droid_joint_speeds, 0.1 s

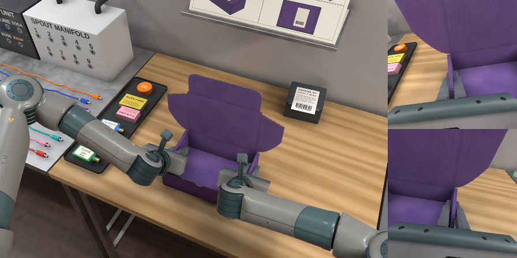R joints 97 33 -104 122 -147 79 -83, 701 -107 897, 81 5 -58, 6 -100 -1, 14. L joints 109 28 -120 122 39 -75 111, 689 121 882, 79 2 -62, 3 -100 0, 9. Torso joints 564. Base. Camera 57 -249 1785, 60 31 -74, 44 -90 -2

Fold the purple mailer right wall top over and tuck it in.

[0.01, 0.00, 0.00, 0.00, 0.00, -0.01, -0.02, 1.00, 0.00, 0.00, 0.00, 0.01, 0.00, 0.00, 0.00, 1.00, 0.001, 0.000, 0.000, 0.00]
